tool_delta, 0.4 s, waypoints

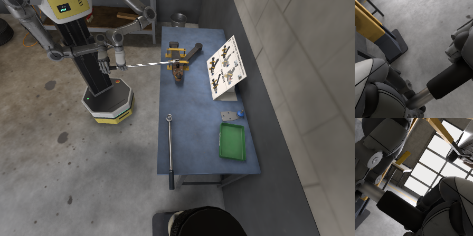R -454 952 929, 16 85 -50, 7 -51 -86, 2, tips 17 42 133, 24 60 134, 7 60 135, -11 62 132. L -351 939 961, 3 96 28, -14 -28 95, 0, tips 18 -49 132, 25 -57 135, 5 -50 132, -11 -52 131. Base. Camera 1025, 6 87 50, 100 -7 0

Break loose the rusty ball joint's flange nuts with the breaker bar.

R499500498500500500498t500505499i500497499m500499499r500493500 L501500503507499499500t501476488i495522489m500503498r499504498 B500500500
